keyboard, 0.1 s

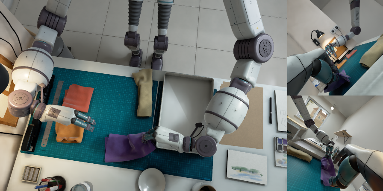R -236 887 148, 52 83 -18, 79 -55 -27, 49, tips 21 23 153, 30 93 155, 5 93 154. L 24 953 93, -65 76 -5, 73 62 -28, 0, tips 21 -46 154, 30 -64 155, 5 -61 154. Base. Camera 1038, 1 96 29, 100 -1 0

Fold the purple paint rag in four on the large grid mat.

R> d6 w2 e2 L> d2 s1 i1 e1 l1
